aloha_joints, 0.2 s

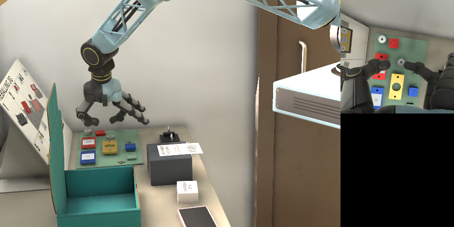R joints -72 61 -49 94 34 35 136, 700 399 66, 33 -22 -92, -49 -87 3, 31, tips 0 -28 158, 30 125 157, 0 26 160, -30 125 157. Torso joints 586. Camera -705 1350 642, 72 -62 -31, -66 -75 -3
[-1.255, 1.065, -0.852, 1.645, 0.592, 0.612, 2.375, 0.20, 0.000, -0.028, 0.158, 0.030, 0.125, 0.157, 0.000, 0.026, 0.160, -0.030, 0.125, 0.157, 0.586]

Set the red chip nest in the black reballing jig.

[-1.193, 1.090, -0.842, 1.586, 0.590, 0.620, 2.353, 0.20, 0.000, -0.028, 0.158, 0.030, 0.125, 0.156, 0.000, 0.026, 0.161, -0.030, 0.125, 0.157, 0.586]
